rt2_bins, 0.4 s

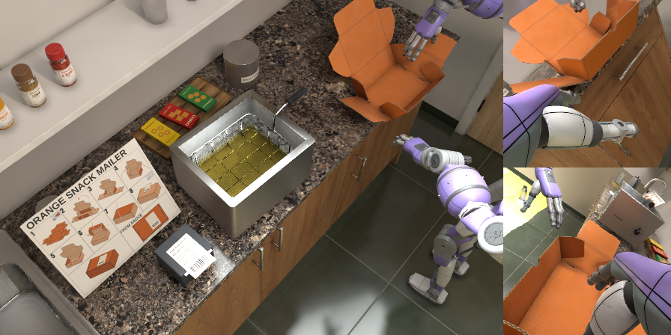R 474 -86 1053, 0 0 -100, 8 100 0, 96, tips 15 -12 122, 21 106 124, 5 107 125, -12 107 121. L 273 235 930, 12 -7 -99, -87 46 -14, 79, tips 71 -35 115, 24 -128 112, 4 -129 119, -14 -116 118. Base. Camera 24 1225 2234, 38 -40 -83, -73 -68 -1

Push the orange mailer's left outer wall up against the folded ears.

0 128 128 128 128 128 128 0 128 128 128 128 128 128 128 128 128 128 128 128 128 128 128 128 128 128 177 113 102 112 129 125 124 129 119 121 127 115 117 128 128 128
